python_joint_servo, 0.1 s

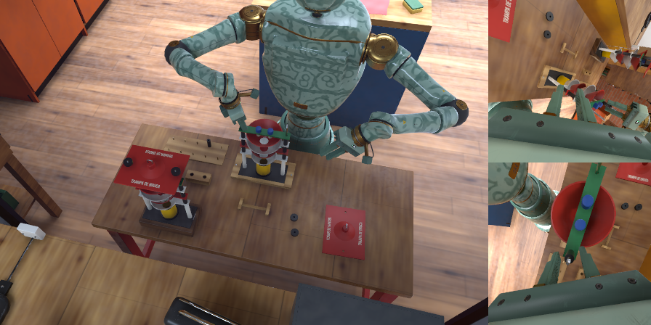R joints 95 43 -75 109 -113 116 -99, 428 -142 296, -17 21 -96, 78 62 0, 36. L joints 64 66 -53 126 114 -71 -87, 445 172 281, 25 -64 -73, 26 -68 69, 24. Torso joints 305. Base. Camera 1258 235 1365, -52 -24 -82, -38 93 -3
right.servo_j([1.655, 0.743, -1.317, 1.898, -1.977, 2.029, -1.732])
right.gripper.move(0.036)
left.servo_j([1.125, 1.153, -0.919, 2.191, 1.984, -1.236, -1.518])
left.gripper.move(0.024)
torso.move(0.305)
base.move(0.000, 0.000, 0.000)

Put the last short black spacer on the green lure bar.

right.servo_j([1.680, 0.745, -1.320, 1.877, -1.967, 2.047, -1.757])
base.move(0.000, 0.000, -0.001)
